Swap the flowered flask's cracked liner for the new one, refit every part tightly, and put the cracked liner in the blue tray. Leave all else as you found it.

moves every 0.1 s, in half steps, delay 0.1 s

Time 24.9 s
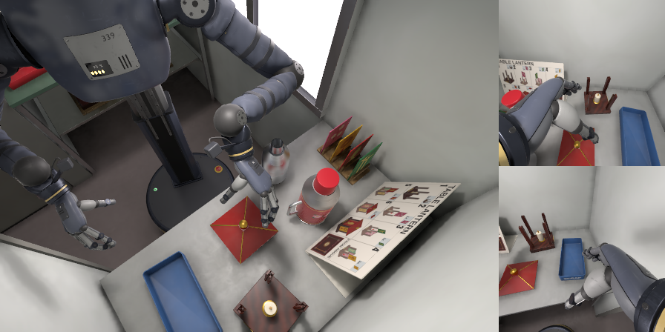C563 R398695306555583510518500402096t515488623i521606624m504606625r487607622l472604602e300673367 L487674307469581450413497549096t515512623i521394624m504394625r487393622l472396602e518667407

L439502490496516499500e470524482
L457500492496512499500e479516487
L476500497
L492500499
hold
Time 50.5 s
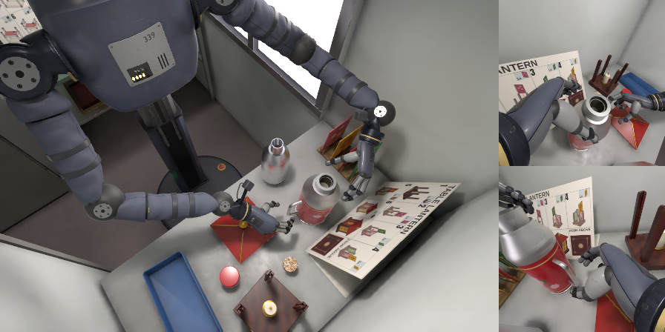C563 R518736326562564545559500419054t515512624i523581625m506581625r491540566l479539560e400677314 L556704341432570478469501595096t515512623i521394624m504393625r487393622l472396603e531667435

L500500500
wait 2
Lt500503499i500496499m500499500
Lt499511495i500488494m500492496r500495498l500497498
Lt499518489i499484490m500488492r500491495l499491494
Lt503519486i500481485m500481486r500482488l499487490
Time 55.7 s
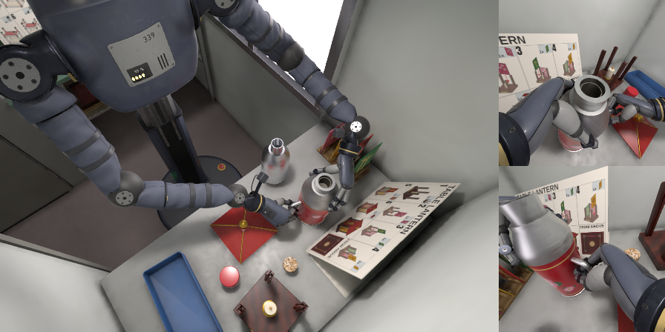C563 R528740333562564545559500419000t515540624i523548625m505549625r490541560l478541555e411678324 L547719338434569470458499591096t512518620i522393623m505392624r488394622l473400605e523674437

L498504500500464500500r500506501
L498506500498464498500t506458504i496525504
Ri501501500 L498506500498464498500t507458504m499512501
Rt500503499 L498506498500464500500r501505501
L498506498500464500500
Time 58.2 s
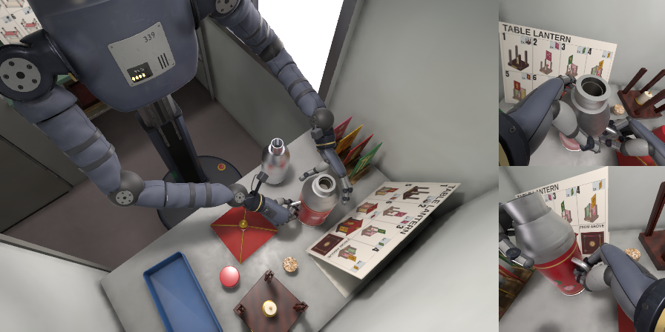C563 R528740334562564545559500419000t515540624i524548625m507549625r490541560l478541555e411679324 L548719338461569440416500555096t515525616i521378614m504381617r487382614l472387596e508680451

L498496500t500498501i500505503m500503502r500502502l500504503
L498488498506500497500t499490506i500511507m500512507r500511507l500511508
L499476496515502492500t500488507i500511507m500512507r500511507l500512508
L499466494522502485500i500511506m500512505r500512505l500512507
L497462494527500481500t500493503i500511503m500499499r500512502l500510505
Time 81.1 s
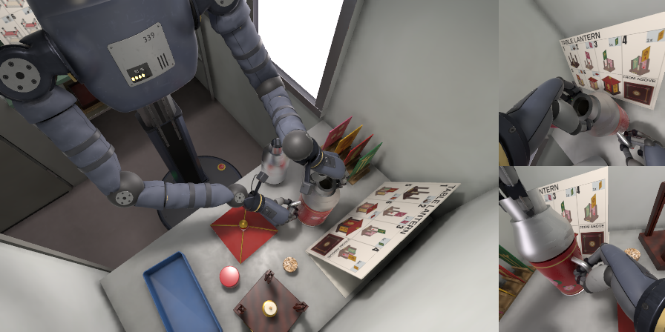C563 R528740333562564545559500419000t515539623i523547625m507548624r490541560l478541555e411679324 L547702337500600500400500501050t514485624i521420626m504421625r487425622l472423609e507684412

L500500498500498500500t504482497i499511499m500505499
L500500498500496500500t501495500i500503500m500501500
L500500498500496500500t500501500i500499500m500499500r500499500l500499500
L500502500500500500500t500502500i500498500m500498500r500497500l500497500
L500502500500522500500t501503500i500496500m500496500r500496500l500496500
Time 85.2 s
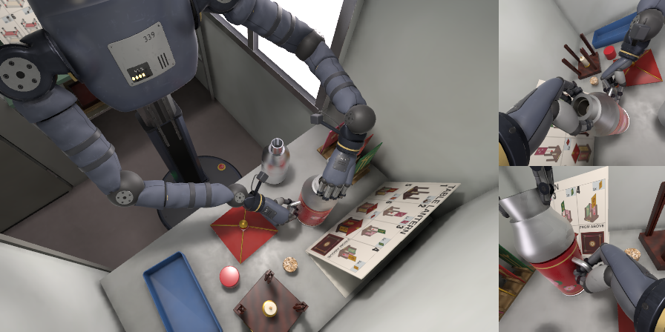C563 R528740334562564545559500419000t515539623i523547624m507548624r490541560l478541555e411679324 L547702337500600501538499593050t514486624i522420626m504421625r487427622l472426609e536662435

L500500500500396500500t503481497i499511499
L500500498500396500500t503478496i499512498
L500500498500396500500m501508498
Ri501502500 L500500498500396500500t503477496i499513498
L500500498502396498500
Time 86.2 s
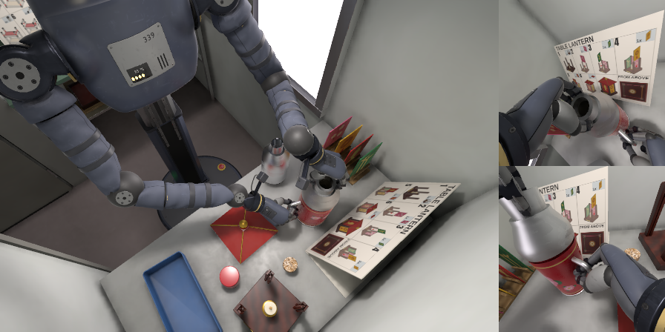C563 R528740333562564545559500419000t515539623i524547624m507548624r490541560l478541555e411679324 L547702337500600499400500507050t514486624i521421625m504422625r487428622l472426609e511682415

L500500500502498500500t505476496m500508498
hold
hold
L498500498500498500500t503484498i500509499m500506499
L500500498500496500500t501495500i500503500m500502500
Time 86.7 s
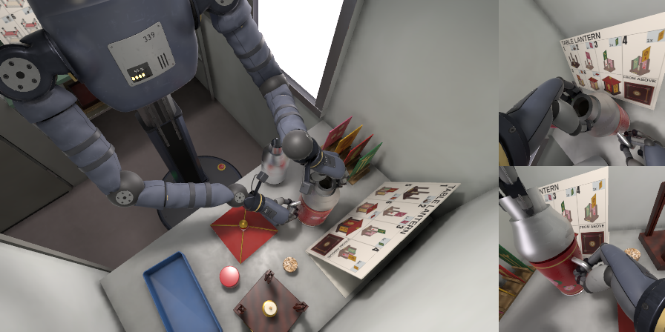C563 R528740334562564545559500419000t515539623i524547624m507548624r490541560l478541555e411679324 L547702337500600500400500501050t514486624i521420625m504422625r487428622l472426609e510682413

L500500498500494500500t500501500i500499500m500499500r500499500l500499500
L500500500500500500500t500502500i500498500m500497500r500497500l500497500
Ri500501500 L498500500500524500500t501502500i500496500m500496500r500496500l500496500
L500500500500550500500t501504500i500496500m500496500r500494500l500494500
Ri500502500 L500502502502576500500t501507500i500493500m500493500r500486500l500486500
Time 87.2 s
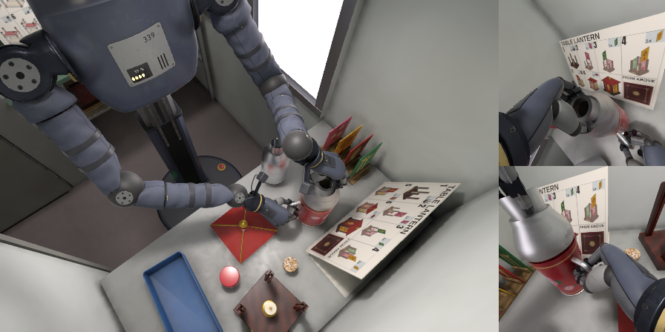C563 R528740333562564545559500419000t515539623i523547624m507548624r490541560l478541555e411679324 L547702337500600500400500506056t514489624i521418625m503419626r487425622l472423609e511682414

L502500502500596500500t501505500i500495500e551470587
L500500502500604502500
L500498502500604502500
L500500502498604502500
L500498500498604502500
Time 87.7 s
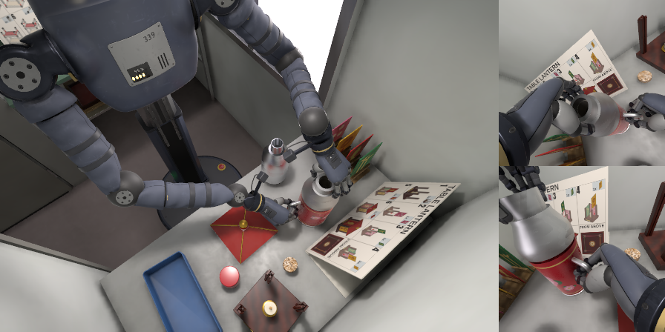C563 R528740334562564545559500419000t514539623i523547624m507548624r490541560l478541555e411679324 L547702337500600501440499580068t515495624i521412625m503412626r487411622l472411609e524674434

L500498500498602502500
L502498500500600502500t500499500
L502500500500600502500
L500498500500602502500e519484442
L500498500498604502500
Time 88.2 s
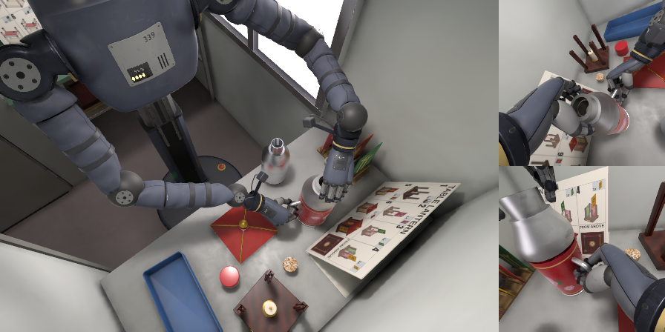C563 R528740334562564545559500419000t514539623i523547624m507548624r490541560l478541555e411679324 L547702337501600501530499595068t515495624i521412625m503412626r487411622l473411609e537660435

L498498498500602502500
L498498498500588502500
L498498500500570502500
Ri501503500 L500498502502542500500
hold
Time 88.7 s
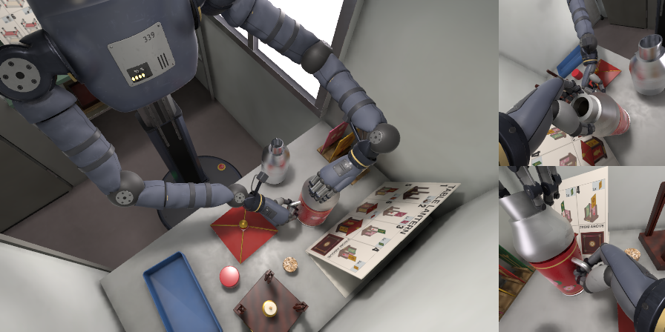C563 R528740333562564545559500419000t514539623i523547624m507548624r490541560l478541555e411679324 L547702337500600499592500540068t515494624i521412625m503412626r487411622l473411609e540656415

hold
hold
Ri501502500 Lt500496500i500503500m501503500r500503500l500502500
Lt500488500i500511500m501512500r500511500l500510500
Li500512500m500512500r500511500
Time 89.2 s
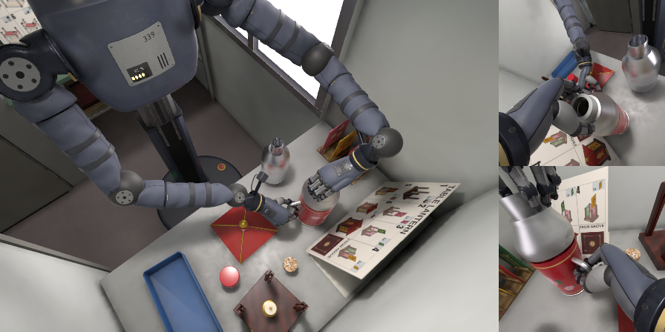C563 R528740334562564545559500419000t515539623i523547625m507548624r490541560l478541555e411679324 L547702337500600500594500534066t515494624i521412625m504413626r487412622l473412610e540655413

Lt500496500i500502500m500501500r500506500l500503499
Ri500503500 L500500500t501482497i499508499m500502498r500502500l500499499
Ri500502500 Lt503465491i499516497m500507497
L500500500500498500500t504458487i499523496m500511497
Ri501503500 L498500500500476500500t504461488
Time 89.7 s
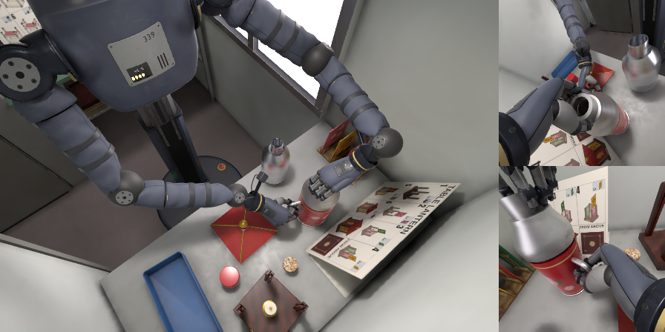C563 R528740334562564545559500419000t515539623i523547625m507548624r490541560l478541555e411679324 L547702337500600501594500534050t515484624i521418625m504419625r487422622l473420609e540656413

L498500500500450500500t504461487i499526495m501514497r500504500l500504500
Ri501502500 L498500500498426500500t504464490i499524496m501513498
L498500500498408500500t504468492i499520497m500512498
L500500500500398500500t503472493i499518497m500511498
L500500500500396500500t503476495i499515498m500509499
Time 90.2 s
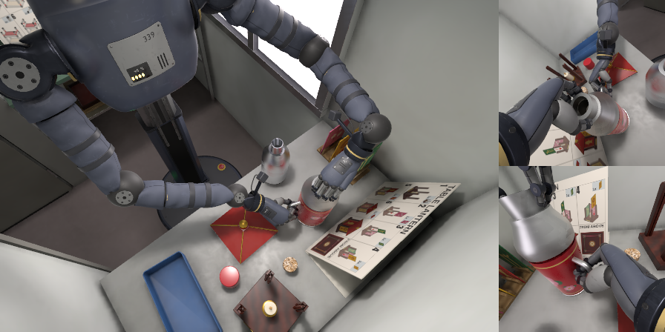C563 R528740333562564545559500419000t515539623i523547625m507548624r490541560l478541555e411678324 L547702337500600500565500576050t514484624i522418625m504420625r487425622l473423609e538659427

L498500498498398498500t503479496i499513499m500508499
L498500498498402498500t503482497i499512499m500507499
L498502498500402500500e465540510
L500502498500398500500t503480497i499513499
L500502498500396500500t503476495i499514498m500507498
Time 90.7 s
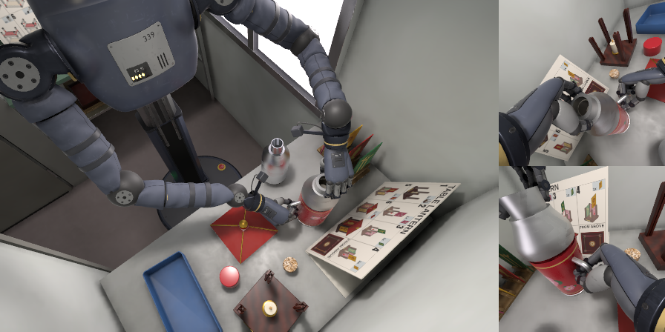C563 R528740334562564545559500419000t515539623i523547625m507548624r490541560l478541555e411679324 L547702337500600500476500597050t514485624i522419625m504420625r487426622l473424609e532665439

Ri500501500 L500502498500396500500t504473495i499515498m500508499
L500502498502396500500t504473494
L502500498502396498500t504472494i499515498
L500502498502410498500t504473494
L498502498502428500500
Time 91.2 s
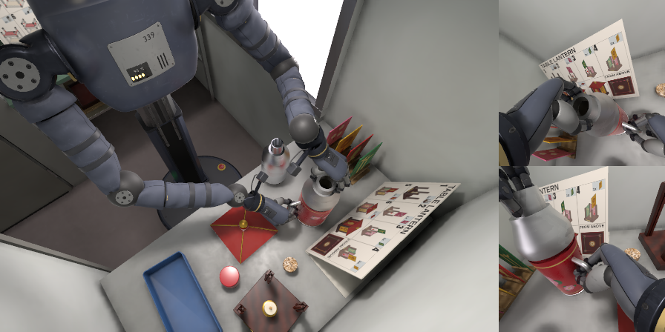C563 R528740334562564545559500419000t515539623i523547624m507548624r490541560l478541555e411679324 L547701337500600499406500535050t515485624i521419626m504421626r487426622l473424609e518679423

L500498500504456501500
L500494500t503475495
Ri501503500 L500488500
L500484500500500500500
L498488500
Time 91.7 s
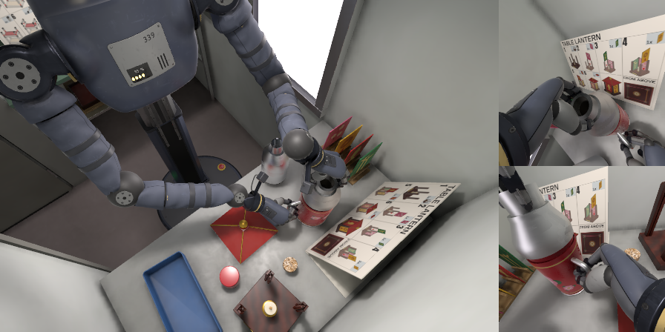C563 R528740333562564545559500419000t514539623i523547624m507548624r490541560l478541555e411679324 L547700337500600500400500501050t516485624i521419626m504420626r487426622l473424609e513681413

L498494500
Lt501476495i499515498m501507498
L500500500
Ri501504501m499500500
Rt500496501i502510502m500508502r500500501l501499501 L500486500500508500500
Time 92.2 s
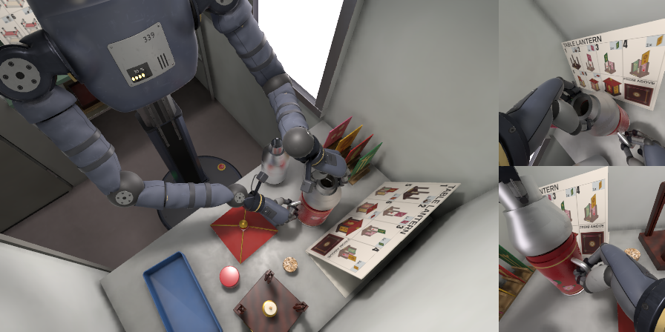C563 R528740333562564545559500419000t515539623i523547625m507548624r490541560l478541555e411679324 L547699337500600500400500501050t515485624i521419626m504420625r487426622l473424609e513681412

Rt499478503i504528505m501520503r500500502l501499503 L500466500500516500500t502475495
Rt500464501i501541501m501537501r500499505l501498503 L500450500500524500500
Rt500467499i501539499m500535499l500499503 L500442500500528500500e533480508
R489496491i499525495r500500502 L500438500500530500500
R471492478t500493499i498511497r500500501 L502438502502532500500
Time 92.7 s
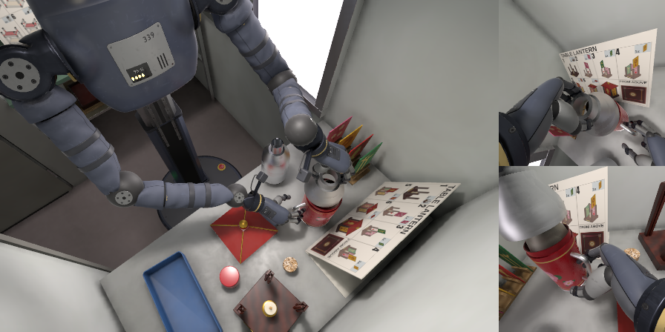C563 R528740333562564545559500419061t515508625i525584628m507583627r490540565l479539558e411679324 L547689337500600500402500518050t515485624i521419626m504420625r487426622l473424609e518678413

R459490471i499502499 L515446510502532500500
R459486471r500500501l500500501 L534460520500534500500
R473466478498496502500i500498501 L551478531500534500500
R489440489495492505500e493452429 L560492536500534502500
R502416496493490509500t501501500e512430419 L564500538498536502500
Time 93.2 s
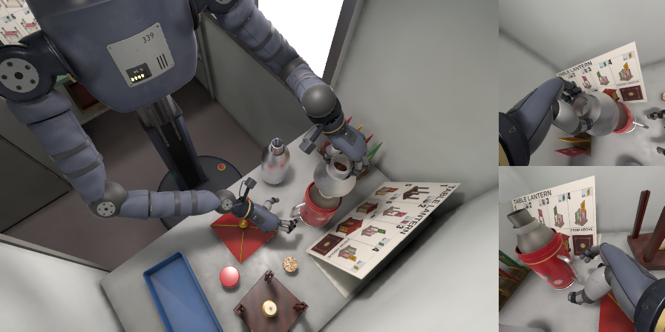C563 R519735327562565545559499419077t514501624i524593625m507592625r490540566l478539560e401677314 L553677341501600501412500547050t515485624i521419626m504420625r487426622l473424609e527672420

R508402499493488511500e524416420 L564504538498536500500
R520396505491486511500e541410433 L560506536500534500500
R531400510491486511500e557406449 L558508536500534500500
R552408519491488511500e574408471 L558512536498534500500
R569420527491488511500e587414495 L558516534498534500500
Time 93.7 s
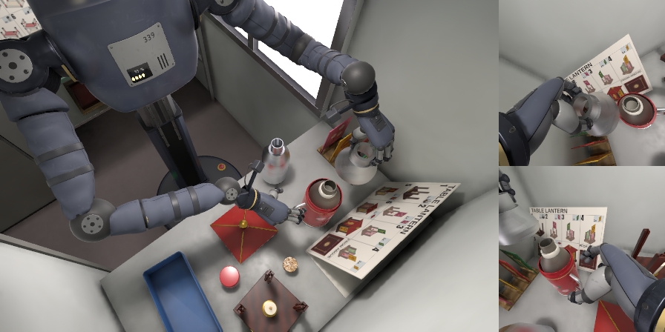C563 R523710327551573545567499426076t515502624i524592626m507592625r490540566l478539560e409655296 L570678350500600501432499574050t515485624i521419626m504420625r487426622l473424609e532666436

R580438534491486511500e594424518 L547518528500528500500
R584456535491488509500e592442538 L532518520500520500500
R573476529493490507500e569474545 L515512510500510500500
R552494523495494505500e549502545
R527502513498496502500e524510529 L496498498500500498500
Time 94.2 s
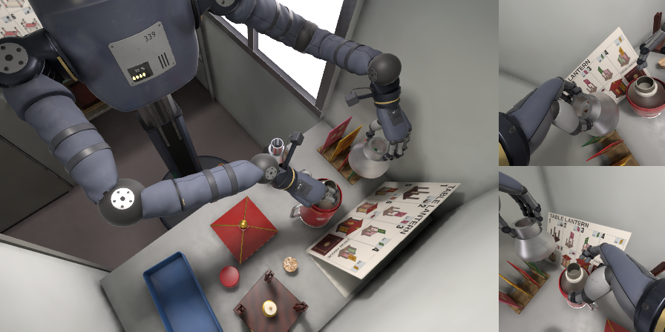C563 R543695335539581544575500434076t515502624i524592626m507592625r490540566l478539560e432639301 L581683357499600500451500587050t515485624i521419626m504420625r487426622l473424609e534662443

Re507506511
hold
hold
R515500496t500505501i500499500m500498500e507508511
R527504493t500513501i500490500m500489500e513518524
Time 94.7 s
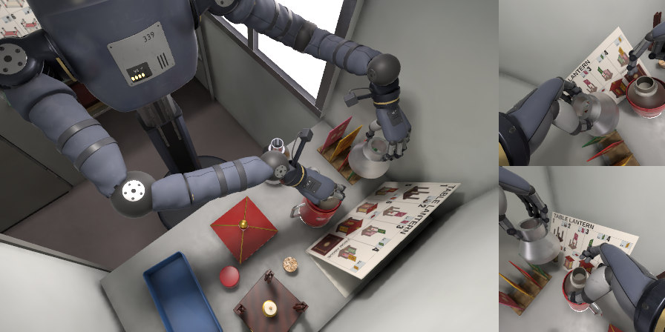C563 R547696337537582544576500436076t515502624i524592626m507592625r490540566l478539560e435640305 L581682356500600500451500587050t515485624i521419626m504420625r487426622l473424609e534662443

R519518496t500513500i500489500m500488500e505530525
R506530499t500510500i500490500m500488500e499536522
R498532498t500509500i500489500m500488500e498530518
R498528500t500509500i500488500m500488500
R498520500t500509500i500487500m500489500
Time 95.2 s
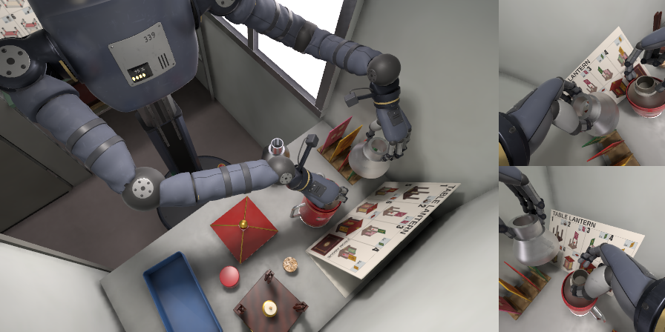C563 R551701336537582544577500436045t515517625i524578626m506576625r490540566l478539560e437647311 L581682357500600500451500587050t515485624i521419626m504420625r487426622l473424609e534662443

R500514502t500502500i500493500m500499500
R500508500t499503499i500498499m500497499
R498506500500500502500t500512497i499496498m499494497r500500498l501501498
R498502500t501520495i499492498m499490497r500500497
Rt501522494i498490497m499489496r500500497l501501497
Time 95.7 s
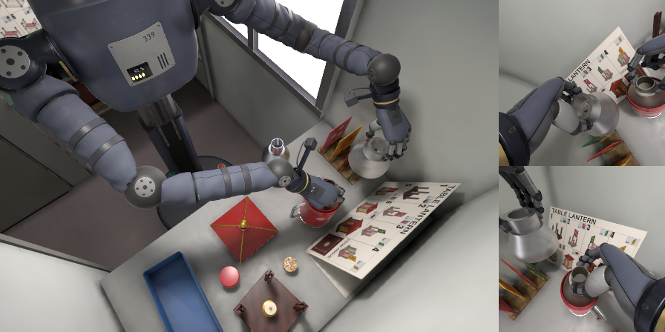C563 R551704336537582544576500436034t516521625i524569625m506570625r490540566l478539559e437648312 L581683357500600500451500587050t515485624i521419626m504420625r487426622l473424609e534662443

Rt501522494m500488496r500500497
Ri499490497r500500497l500500498
R498496500500502500500i499490498r500500497l500500498
R498474500500506500500t500515497i499493499m500491498r500500497l500500498 Lt501475495
R500444500500510500500l500501498 L500498500
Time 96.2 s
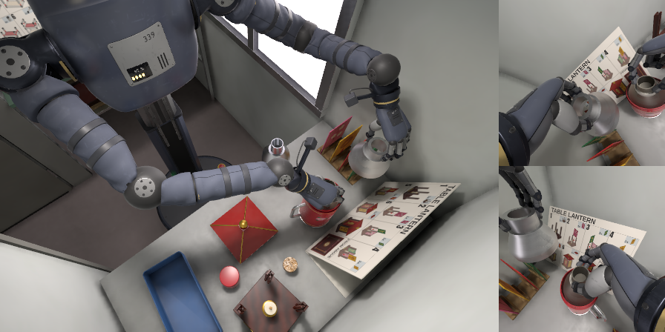C563 R550704336537582543576500435032t515522624i524568625m507570625r490540560l479540555e437648312 L581683357500600500451500587050t515485624i521419626m504420625r487426622l473424609e534662443

R500416502500516500500t502517496i499492498m499489497r500501497l500501498
R498402502500518500500t503520495i499491498m499488496l500501498e506466481
R498400502500518500500t503522494i499490497m499487495l500501498e510458483
R498400502500520500500r500501499l500501498e514454488
R498400502500520500500e518436486
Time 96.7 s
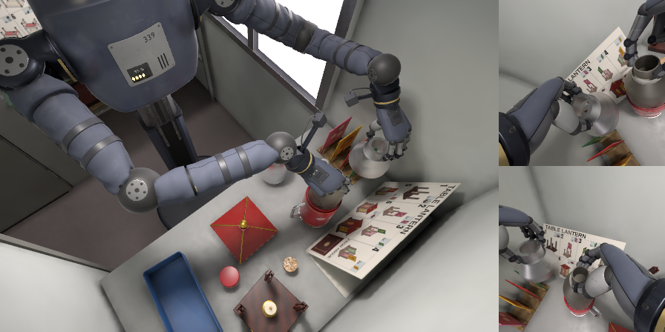C563 R550681336543582537564500424032t515522624i524568625m506570626r490541557l478541552e437642308 L581682356500600500451500587050t514484624i521419626m504420625r487426622l473424609e534662443

R498400502500518500500m500488496r499501499e522426489
R498402504500518500500e521418493
R496408503500518500500e518426498
R488424496500516500500e509438495
R476442485500514500500e494442483
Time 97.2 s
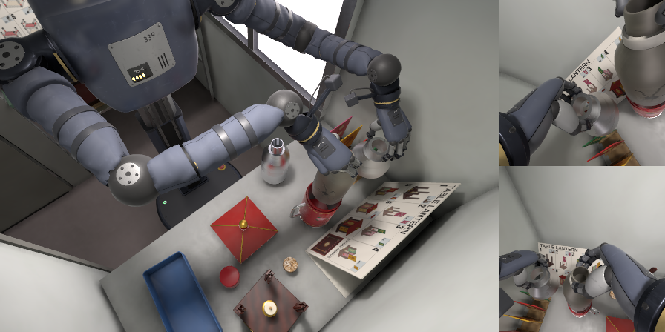C563 R550656336549582528550500413032t515522624i524568625m506570626r490542556l478542551e442623305 L581682356500600500451500587050t514484624i521419626m504420625r487426622l473424609e534662443

R452470464500516502500e474464466
R428492445500520502500e454492452
R416506435500522500500e440518446
R414512435500520500500e440518450
R415516437500520500500e434514451
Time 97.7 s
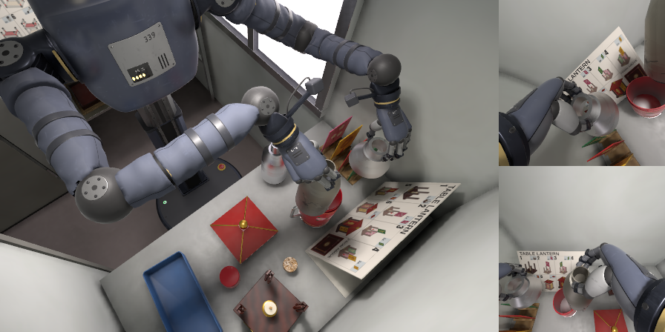C563 R534652323553582519534500406032t515522624i524568625m506570626r490542556l478542551e433617296 L581682356500600500451500587050t514484624i521419626m504420625r487426622l473424609e534662443

R415520439500522502500e435514457
R415524439500522502500e432516461
R417526439500522502500e432514465
R415526439500522502500e431512469
R415526439500522500500e429514473
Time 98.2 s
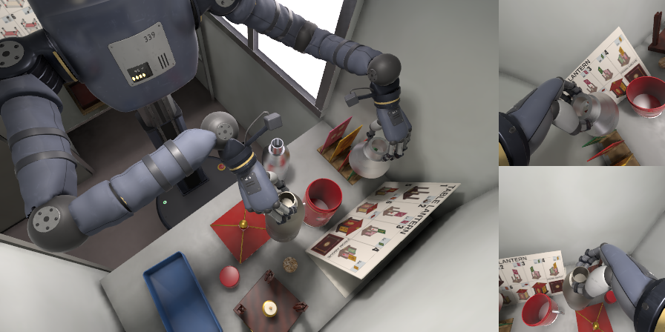C563 R511658306556583508514500401032t515522624i524568625m506570626r490542556l478542551e415621285 L581682357500600500451500587050t514484624i521419626m504420625r487426622l473424609e534662443

R419530441500520500500e428514477
R426530444500520502500e434512481
R443526456500516502500
R459522471500512500500
R477512487 Lt503475495m500508499
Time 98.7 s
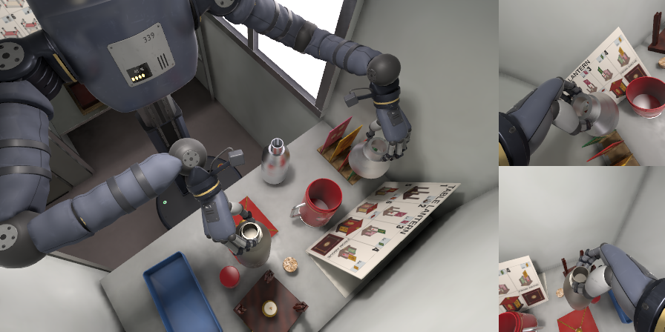C563 R492666292556583498496500400032t515522624i524568625m506570626r490542556l478542551e397625279 L581682356500600500451500587050t514484624i521419626m504420625r487426622l473424609e534662443

hold
hold
hold
Rt504522494r500501499
hold
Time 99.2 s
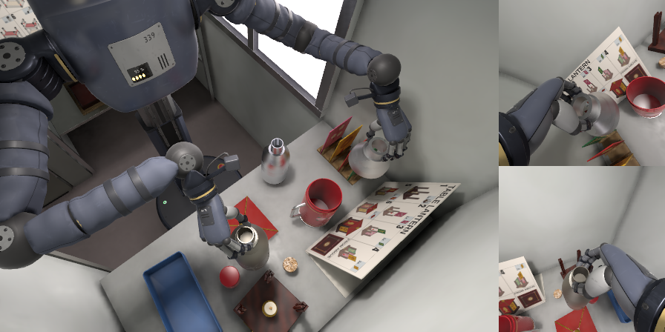C563 R490667291556583497495500400032t515522624i524568625m506570626r490542556l478542551e394626279 L581682356500600500451500587050t515484624i521419626m504420626r487426622l473424609e534662443

Re499532508
Re494568517
Re495584526
R500498500500500500500e498582530
Re502580534
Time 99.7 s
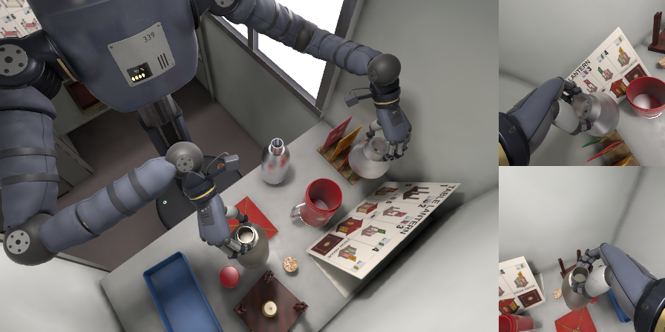C563 R490667291556583498495500400032t516522624i524568625m506570626r490543556l478542551e393638282 L581682356500600500451500587050t515484624i521419626m504420626r487426622l473424609e534662443

Re503578541
Re506576547
Re510574552
R498498502e513570556
Re514566562
